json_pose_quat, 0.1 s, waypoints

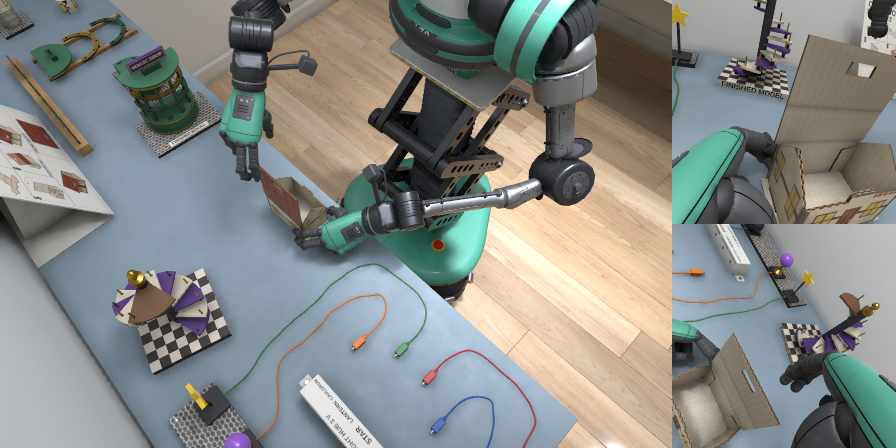R 519 -51 195, -5 -7 -100, 85 51 -8, 83, tips 15 -2 124, 24 95 125, 6 96 125, -10 40 66, -22 39 60. L 493 49 26, 4 -79 -61, -100 -2 -4, 67, tips 16 -9 125, 24 -92 126, 7 -91 125, -10 -43 56, -22 -41 51. Base. Camera 768 484 910, -30 -39 -87, -73 68 -5
{"right": {"position": [0.519, -0.051, 0.195], "rotation": [0.005, -0.492, -0.870, 0.043], "gripper": 0.083, "thumb": [0.015, -0.002, 0.124], "index": [0.024, 0.095, 0.125], "middle": [0.006, 0.096, 0.125], "ring": [-0.010, 0.040, 0.066], "little": [-0.022, 0.039, 0.060]}, "left": {"position": [0.493, 0.049, 0.026], "rotation": [0.293, 0.634, -0.636, 0.327], "gripper": 0.067, "thumb": [0.016, -0.009, 0.125], "index": [0.024, -0.092, 0.126], "middle": [0.007, -0.091, 0.125], "ring": [-0.010, -0.043, 0.056], "little": [-0.022, -0.041, 0.051]}, "base": [0.000, 0.000, 0.000]}

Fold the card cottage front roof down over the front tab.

{"right": {"position": [0.522, -0.052, 0.166], "rotation": [0.005, -0.501, -0.865, 0.043], "gripper": 0.084, "thumb": [0.015, -0.003, 0.124], "index": [0.023, 0.096, 0.125], "little": [-0.021, 0.039, 0.058]}, "left": {"position": [0.495, 0.050, 0.026], "gripper": 0.053, "thumb": [0.015, -0.024, 0.124], "index": [0.024, -0.089, 0.126], "middle": [0.006, -0.081, 0.125], "little": [-0.021, -0.041, 0.051]}}
